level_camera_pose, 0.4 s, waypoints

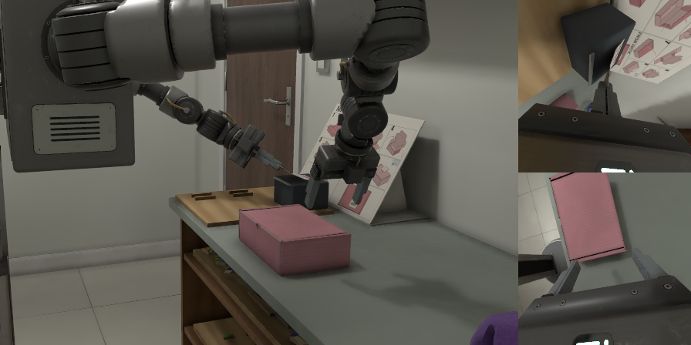R 153 308 1167, -16 88 44, 94 0 34, 94. L 54 336 1620, 85 46 -27, 52 -83 22, 0. Camera 1264, 0 22 98, 100 -2 0
R538577542484588544594500534094 L513584655585546473552417522000

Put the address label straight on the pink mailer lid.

L526571660585546473552417522000
